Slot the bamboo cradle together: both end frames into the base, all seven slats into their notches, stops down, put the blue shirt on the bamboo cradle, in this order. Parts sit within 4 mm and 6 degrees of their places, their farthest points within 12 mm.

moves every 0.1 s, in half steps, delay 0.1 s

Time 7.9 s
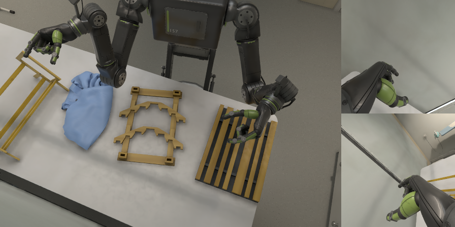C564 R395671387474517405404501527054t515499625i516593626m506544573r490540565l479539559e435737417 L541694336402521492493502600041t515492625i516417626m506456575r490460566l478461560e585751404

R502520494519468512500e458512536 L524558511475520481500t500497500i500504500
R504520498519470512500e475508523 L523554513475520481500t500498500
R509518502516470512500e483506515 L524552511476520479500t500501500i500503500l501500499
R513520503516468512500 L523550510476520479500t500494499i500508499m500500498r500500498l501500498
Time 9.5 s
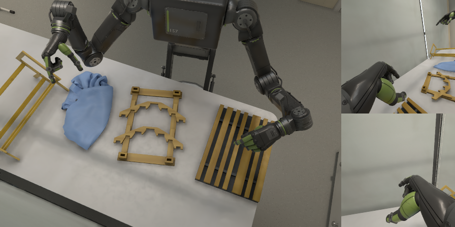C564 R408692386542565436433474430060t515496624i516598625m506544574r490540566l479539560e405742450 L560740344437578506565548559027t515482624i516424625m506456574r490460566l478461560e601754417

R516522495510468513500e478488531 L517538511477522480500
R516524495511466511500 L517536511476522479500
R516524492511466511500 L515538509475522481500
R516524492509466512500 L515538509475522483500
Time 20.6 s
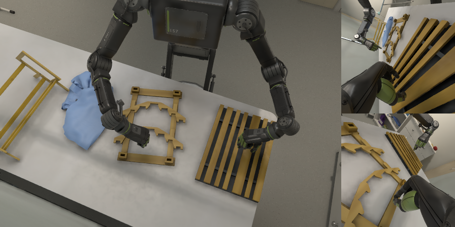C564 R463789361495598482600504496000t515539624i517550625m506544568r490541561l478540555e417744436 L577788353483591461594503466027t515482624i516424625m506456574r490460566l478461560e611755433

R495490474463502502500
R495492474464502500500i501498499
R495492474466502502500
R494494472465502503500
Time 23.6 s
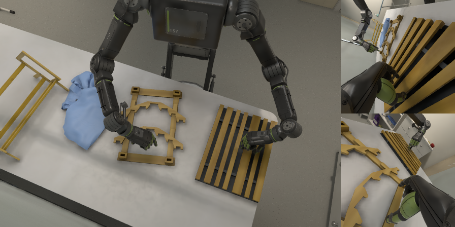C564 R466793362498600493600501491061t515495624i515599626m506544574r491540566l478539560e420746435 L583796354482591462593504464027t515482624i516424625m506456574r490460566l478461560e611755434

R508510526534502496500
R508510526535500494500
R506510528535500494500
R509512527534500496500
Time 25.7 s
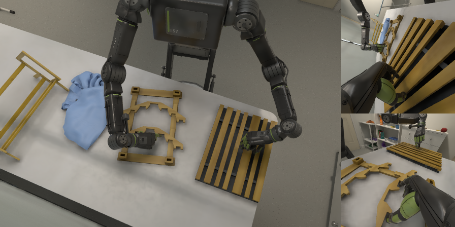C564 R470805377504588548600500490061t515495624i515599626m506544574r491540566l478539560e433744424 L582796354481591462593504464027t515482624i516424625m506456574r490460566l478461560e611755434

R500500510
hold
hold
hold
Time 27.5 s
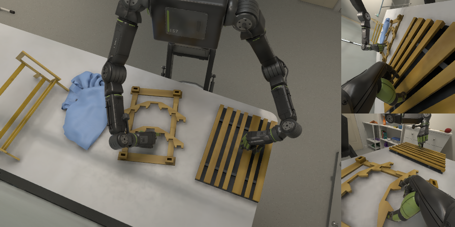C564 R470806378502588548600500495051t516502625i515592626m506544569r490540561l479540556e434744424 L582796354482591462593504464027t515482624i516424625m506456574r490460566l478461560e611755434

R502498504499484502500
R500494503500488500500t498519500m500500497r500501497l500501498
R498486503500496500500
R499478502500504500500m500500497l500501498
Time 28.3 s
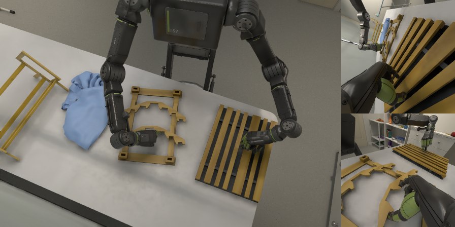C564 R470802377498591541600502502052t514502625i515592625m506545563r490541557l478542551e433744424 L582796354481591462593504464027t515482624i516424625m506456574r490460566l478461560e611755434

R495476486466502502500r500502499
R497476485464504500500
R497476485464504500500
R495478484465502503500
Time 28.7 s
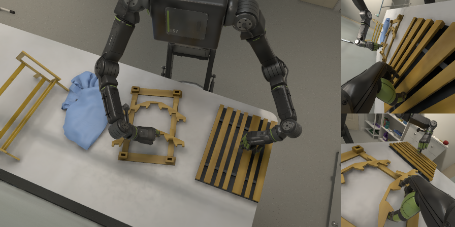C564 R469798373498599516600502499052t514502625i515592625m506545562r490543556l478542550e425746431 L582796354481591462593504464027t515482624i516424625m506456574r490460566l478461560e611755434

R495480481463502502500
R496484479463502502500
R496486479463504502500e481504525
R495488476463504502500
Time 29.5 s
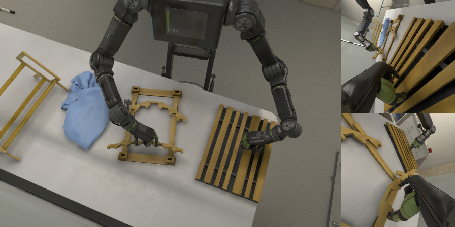C564 R468792359496593463600502494052t514502625i515592625m506545562r490543556l478542550e417749443 L582796354481591462593504464027t515482624i516424625m506456574r490460566l478461560e611755434

R496492472463504502500
R495496474465504503500
R497498475468502503500
R496500479472502501500
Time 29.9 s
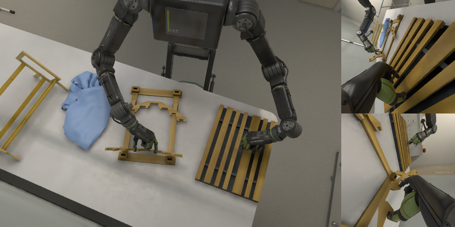C564 R467791352493579439600502491052t515502625i515592625m506545562r490543556l478542550e417752449 L582796354481591462593504464027t515482624i516424625m506456574r490460566l478461560e611755434

R497502485479502501500
R497500490486500502500
R498500496492500501500
hold
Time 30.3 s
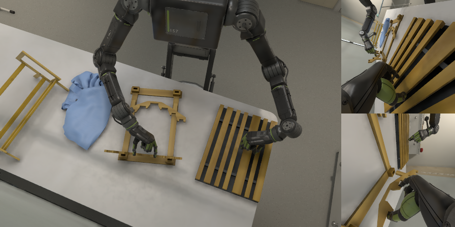C564 R467791348492570429600501490052t515502625i515592625m506545562r490543556l478542550e419754451 L582796354482591462593504464027t515482624i516424625m506456574r490460566l478461560e611755434

R500498503
hold
hold
R500504503498500499500t500519500
R502510504497498500500
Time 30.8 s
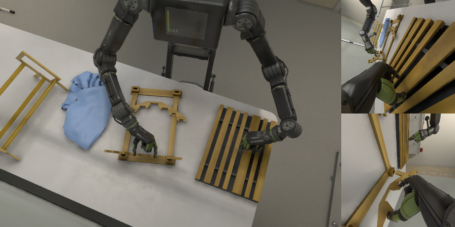C564 R467791348492569428599501490052t515502625i515592625m506545562r490543556l478542550e419754452 L582796354482591462593504464027t515482624i516424625m506456574r490460566l478461560e611755434

R502510504
R500504503
R500504500
R498504499
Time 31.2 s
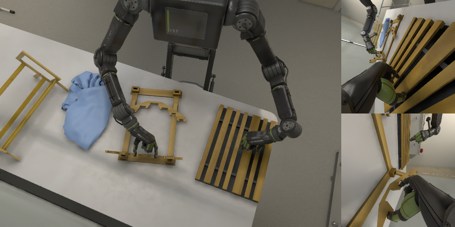C564 R468793348493568428600501491052t515502625i515592625m506545562r490543556l478542550e419755452 L582796354482591462593504464027t515482624i516424625m506456574r490460566l478461560e611755434

R498502499496500499500
R499502502490500500500
R498504509483500502500
R497504513476500505500
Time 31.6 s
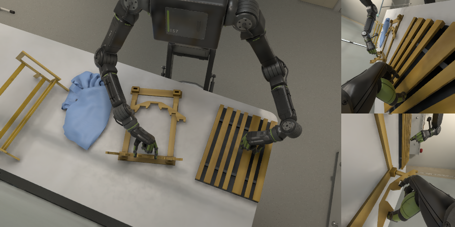C564 R468795347493566425600500491052t515502625i515592625m506545562r490543556l478542550e420755453 L582796354481591462593504464027t515482624i516424625m506456574r490460566l478461560e611755434

R499506514472500504500
R502508514473500502500t499518500
R500512510483500502500
R498514506492500501500
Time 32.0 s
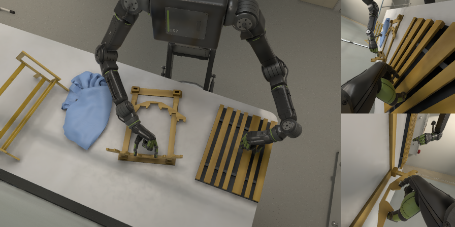C564 R468796350492551414600501491052t515502625i515592625m506545562r490543556l478542550e419757460 L582796354481591462593504464027t515482624i516424625m506456574r490460566l478461560e611755434

R499514504
R499514502
R499514502
R499512502
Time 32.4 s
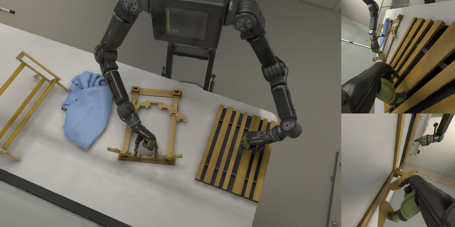C564 R468799350491547412600501490052t514502625i515592625m506545562r490543556l478542550e418757460 L582796354482591462593504464027t515482624i516424625m506456574r490460566l478461560e611755433

R499502502
R499496502t501514500i502486501
R499494502t501505500i501495500
Rt500499500i500501500
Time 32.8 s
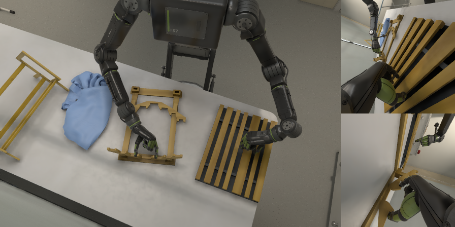C564 R468800350491547412600500490052t514502625i515592625m506545562r490543556l478542550e418757459 L582796354482591462593504464027t515482624i516424625m506456574r490460566l478461560e611755433

Rt499497500i499503500
Rt499495500i499505500
Rt500492500i500508500m500499505r500498504l500498504
Rt501494500i501505500m500498507l500499503
Rm500499509r500498507l501498506
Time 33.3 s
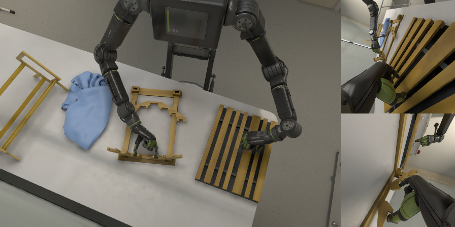C564 R468800350491547412600501491062t514495624i514599625m506545563r490542556l478541551e418757460 L582796354481591462593504464027t515482624i516424625m506456574r490460566l478461560e611755434

Rm500500506l500499502
Rm500500505r500500504l500500502
Rr500500502l500500502
Rr500500502
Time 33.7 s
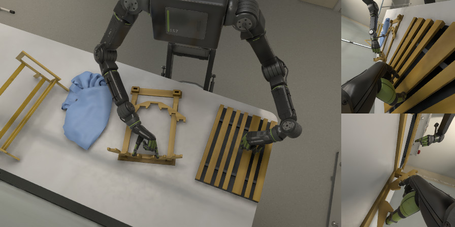C564 R468800350491547412600501491065t515492624i515601625m506543573r490541564l478540556e418757460 L582796354482591462593504464027t515482624i516424625m506456574r490460566l478461560e611755433

Rr500500502
R500498503l500500502
R501494511
R501488521t500503500i500497500l501499502
R503482535506500499500t500505501i500496501l501500500
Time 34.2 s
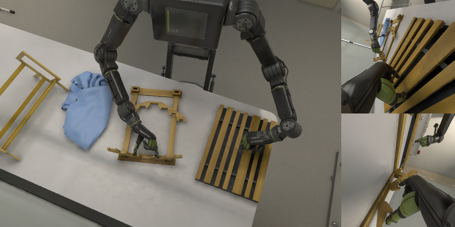C564 R468799351491547412600501491065t515492624i515601625m506543574r490541566l478540559e418757460 L582796354482591462593504464027t515482624i516424625m506456574r490460566l478461560e611755433

R505476546516500499500t500502500i500498500l501500500
R505478549525500497500t500505501i500495501
R503480545532500494500t500499500i500501500
R503482542536500495500i500502499e498498503
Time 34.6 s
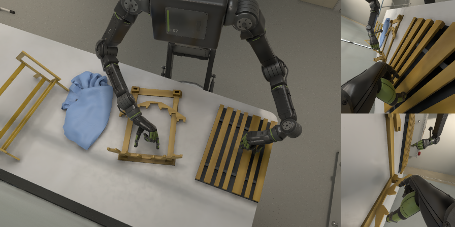C564 R469795361492560420600500491057t515497625i515596626m506543574r490541566l479539559e418758467 L582796354481591462593504464027t515482624i516424625m506456574r490460566l478461560e611755434

R504484541536500495500t500498499
R506484542536500495500
R506484542535500497500
R506484542535500497500
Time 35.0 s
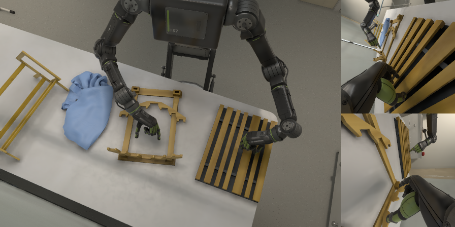C564 R470792371494579439600501491060t515496624i515598625m506543574r490541566l479539559e417757467 L582796354482591462593504464027t515482624i516424625m506456574r490460566l478461560e611755433

R504486544536500495500
R503488542536500495500
R506490542536500495500
R506494542536500495500
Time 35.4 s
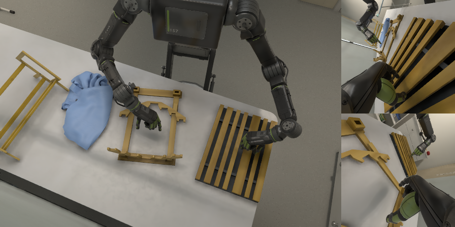C564 R471790381496593463600501491060t515495624i515599625m506543574r490541566l479539559e414755463 L582796354482591462593504464027t515482624i516424625m506456574r490460566l478461560e611755433

R504498541536500495500
R504502541536500495500
R505504539536500495500
R504510541536500495500e510504487
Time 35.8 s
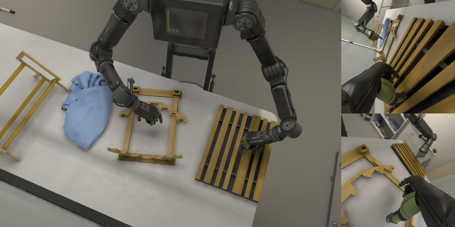C564 R472791391498599490600501491060t515495624i515599625m506543574r490541566l479539559e414753460 L582796354482591462593504464027t515482624i516424625m506456574r490460566l478461560e611755433

R504514541536500495500
R504516541536502495500
R504516541536502495500
R504518541535500497500
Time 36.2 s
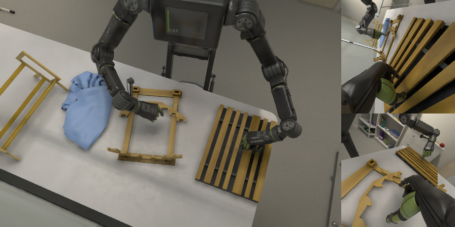C564 R473794401501598518600500490060t515495624i515599625m506543574r490541566l479539559e415754458 L582796354481591462593504464027t515482624i516424625m506456574r490460566l478461560e611755434

R505518539534500496500
R503516535531500496500
R502514530525500497500
R501508521517500498500
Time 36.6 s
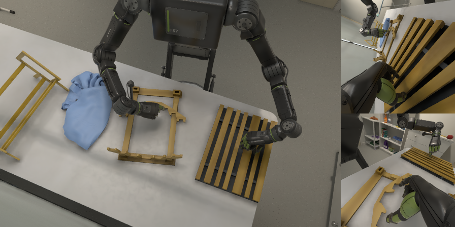C564 R473798410503591542600501490060t515495624i515599625m506543574r490541566l479539559e417755456 L582796354482591462593504464027t515482624i516424625m506456574r490460566l478461560e611755434

R502504514508500499500
R500502507504500501500
hold
hold
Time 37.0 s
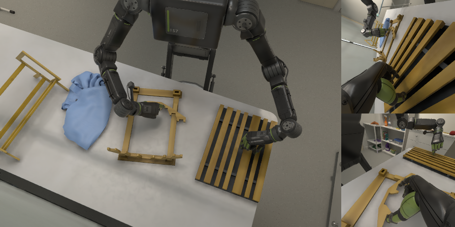C564 R474799412504588548600501490060t515495624i515599625m506543574r490541566l479539559e418756456 L582796354482591462593504464027t515482624i516424625m506456574r490460566l478461560e611755433

hold
R499502502498500499500
R499508502
R499516502
R499520502500498497500
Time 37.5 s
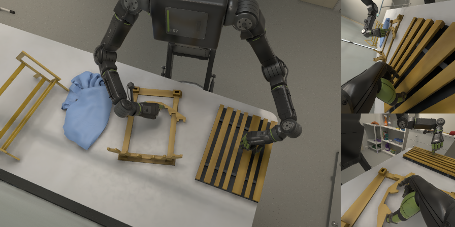C564 R474800412504588548600501490060t515495624i515599625m506543574r490541566l479539559e418756456 L582796354482591462593504464027t515482624i516424625m506456574r490460566l478461560e611755433

R499520502
R500518503500500500500
R501514506
R500510507
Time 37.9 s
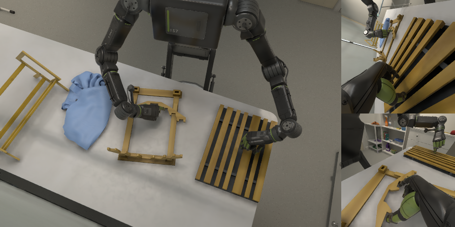C564 R474805412505588548600500491060t515495624i515599625m506543574r490541566l479539559e420757456 L582796354482591462593504464027t515482624i516424625m506456574r490460566l478461560e611755433

R500504510
R500500510
hold
hold
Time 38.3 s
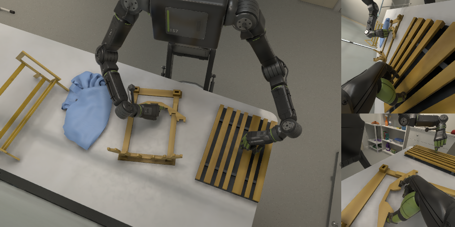C564 R474806414504588548600500491060t515495624i515599625m506543574r490541566l479539559e420757458 L582796354482591462593504464027t515482624i516424625m506456574r490460566l478461560e611755434

Rt501505500i500493500
hold
Rt500505500i500494500
Rt500501500i500493500
Rt500506501i500494501
Rt501513501i501488501m500500498r500500498l500500498
Rt501520501i501482501m500500497r500500497
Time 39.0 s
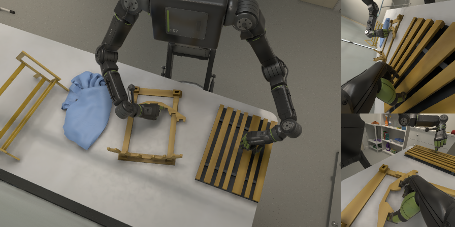C564 R474806414504588548600500491053t514499624i515591625m506543574r490541566l479539559e420757458 L582796354481591462593504464027t515482624i516424625m506456574r490460566l478461560e611755434

Rt501520500i501481500m500500497l501500497
R498500503500498500500t501520500m500500497r500500497
R500500503500492500500m500500497r500500497l501500498
R500500503500486500500m500500497l500500498
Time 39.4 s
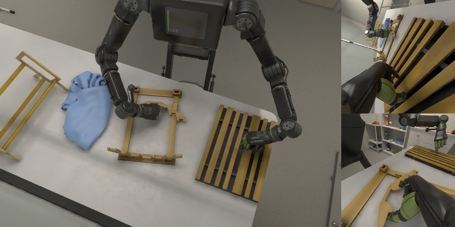C564 R474806414504588548600500492051t515501624i514591625m506543570r490540562l479539556e420757458 L582796354482591462593504464027t515482624i516424625m506456574r490460566l478461560e611755434

R500500503500482500500i502481500m500500497r500500497l500500498
R500500503499482502500
R500496503499486502500t499519500m500500497r500501497l500501498
R500492503
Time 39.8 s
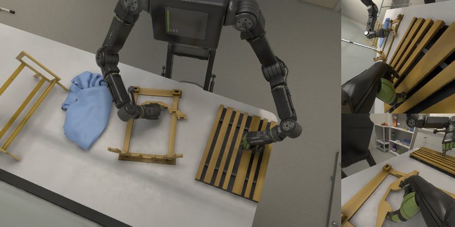C564 R474806414499588548600500504052t516500624i514591625m506543567r490540559l479540554e421757454 L582796354482591462593504464027t515482624i516424625m506456574r490460566l478461560e611755433

R500484503500500500500
R499478502497504500500m500501498r499501498l500501498
R498480503490506500500
R500484507482504501500
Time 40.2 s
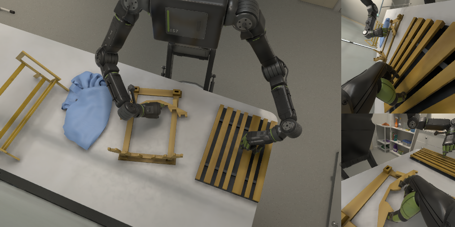C564 R474803414498589546600500504052t515501624i515591625m506544564r490542557l479541552e420756454 L582796354481591462593504464027t515482624i516424625m506456574r490460566l478461560e611755434

R499486512473502502500
R499484514466502502500
R499482514464502500500
R499484514464504500500
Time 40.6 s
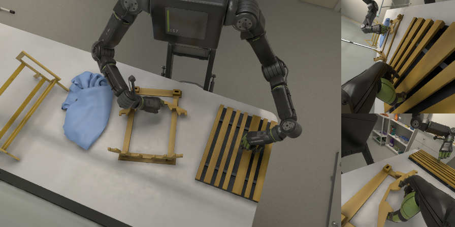C564 R474800415499597526600501502052t515501624i515591625m506544563r490542556l478541551e415755462 L582796354481591462593504464027t515482624i516424625m506456574r490460566l478461560e611755434

R501484516463504502500
R501484518463502502500
R501484521465502503500
R502486524466504502500
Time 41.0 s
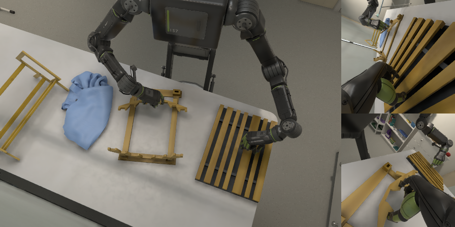C564 R474797417498600499600502499052t515501624i515591625m506544563r490542556l478541551e410753474 L582796354481591462593504464027t515482624i516424625m506456574r490460566l478461560e611755433

R501486526464502500500
R501486528463502502500e488476574
R502486530463502502500e494474576
R502486530463502502500
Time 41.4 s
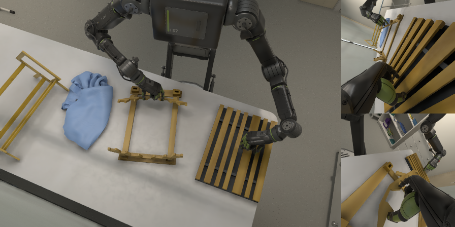C564 R475794422497596472600502496052t515501624i515591625m506544563r490542556l478541551e406748490 L582796354481591462593504464027t515482624i516424625m506456574r490460566l478461560e611755433

R502486530463502502500
R504488531466504502500
R505492536466504502500
R503494542465502503500
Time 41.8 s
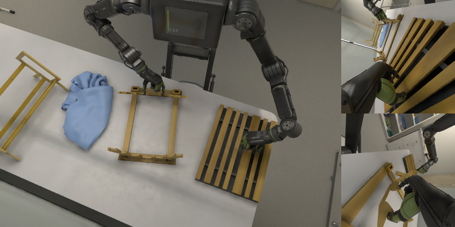C564 R475791427495585447600501493052t515501624i515591625m506544563r490542556l478541551e405740506 L582796354481591462593504464027t515482624i516424625m506456574r490460566l478461560e611755433

R505498546468500503500
R506502545474500501500
R504504534483502499500
R501502521490502500500
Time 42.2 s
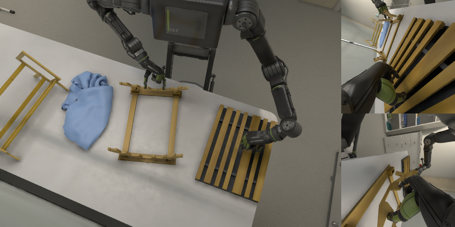C564 R476790436494571430600500492052t515501624i515591625m506544563r490542556l478541551e408731522 L582795354481591462593504464027t515482624i516424625m506456574r490460566l478461560e611755433

R500500510
R500500503499500502500
hold
hold
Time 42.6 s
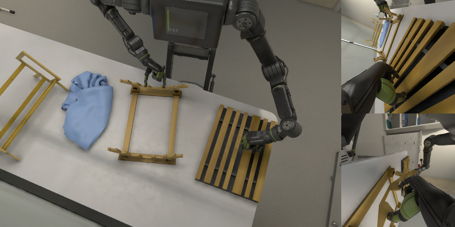C564 R476790438493569428600500491052t515501624i515591625m506544563r490542556l478541551e410728526 L582796354482591462593504464027t515482624i516424625m506456574r490460566l478461560e611755433

hold
hold
R498498499
R500500497
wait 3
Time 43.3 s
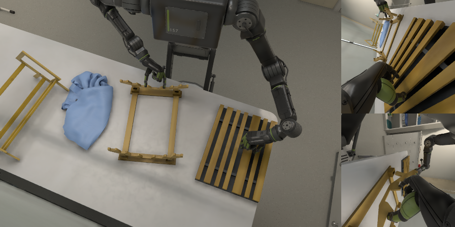C564 R477791438493569428600500491052t515501624i515591625m506544563r490542556l478541551e410729526 L582796354482591462593504464027t515482624i516424625m506456574r490460566l478461560e611755433

R499504504498500499500
R501510506
R499510504
R498506499
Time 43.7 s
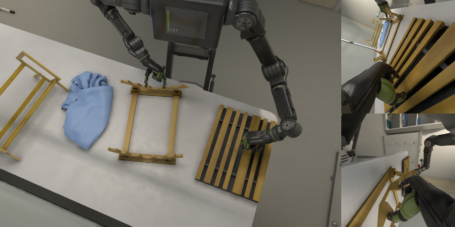C564 R477792439494568427600500491052t515501624i515591625m506544563r490542556l478541551e411729526 L582795354482591462593504464027t515482624i516424625m506456574r490460566l478461560e611755433

R498504496
R498504496
R498504499496500499500
R499504502490500500500
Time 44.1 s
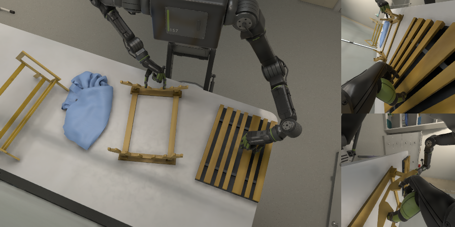C564 R476793438494568427600500491052t515501624i515591625m506544563r490542556l478541551e411729526 L582796354482591462593504464027t515482624i516424625m506456574r490460566l478461560e611755433

R501506506483500502500
R501506508478500503500
R500508513475500503500
R500508513475500503500
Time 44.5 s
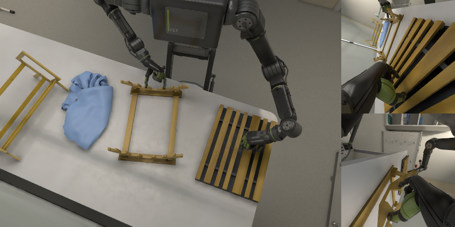C564 R477794439493557418600499491052t515501624i515591625m506544563r490542556l478541551e414729529 L582796354482591462593504464027t515482624i516424625m506456574r490460566l478461560e611755433

R500512510482500501500
R499516504492500501500
R499516502
R498516499500500500500
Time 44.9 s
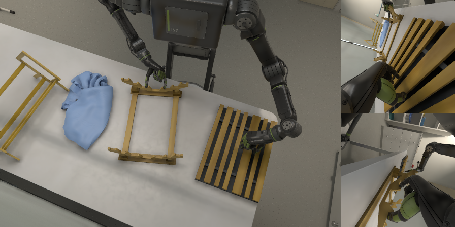C564 R477797440492547412600500491052t514501624i515591625m506544563r490542556l478541551e418729532 L582795354481591462593504464027t515482624i516424625m506456574r490460566l478461560e611755433

R498514499
R498512499
R498504499
R497498500t502515501i501486500m500501499r500501500
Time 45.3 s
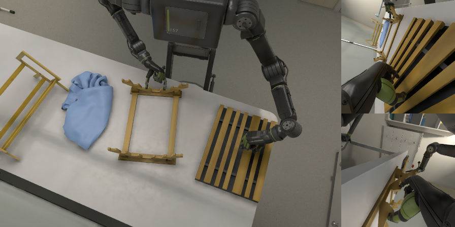C564 R477799440493547412600499491052t513500624i514591625m506544563r490542556l478541551e419731532 L582795354481591462593504464027t515482624i516424625m506456574r490460566l478461560e611755433

R498496499t501505501i501495501m500501500
Rt500499500i500501500m500499500r500499500
Rt500497500i500503500m500499501r500499500
Rt500495500i500505500
Rt500492499i500510499m500499505r500500503l500500503
